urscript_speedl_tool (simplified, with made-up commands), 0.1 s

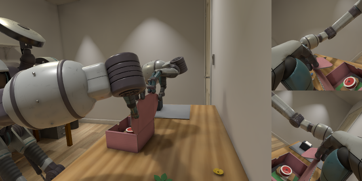R -4 149 605, 11 84 53, 16 -55 82, 69, tips 21 13 153, 29 102 155, 6 103 154. L 90 149 809, -34 84 -43, 52 55 65, 69, tips 21 -14 153, 30 -102 154, 6 -104 155. Base. Camera 351, -1 16 99, 100 6 0

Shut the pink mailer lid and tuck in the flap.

right: speedl(in_tool([0.037, 0.010, -0.026, 0.21, -0.32, 0.51]), a=5)
right: rq_move(125)
right: set_thumb([0.000, 0.000, 0.000])
right: set_index([0.012, 0.021, 0.005])
right: set_middle([0.000, 0.000, 0.000])
left: speedl(in_tool([0.032, 0.011, -0.019, -0.13, -0.32, -0.47]), a=5)
left: rq_move(124)
left: set_thumb([0.000, 0.000, 0.000])
left: set_index([0.000, -0.010, 0.000])
left: set_middle([0.002, 0.012, 0.001])
set_base([0.000, 0.000, 0.00])
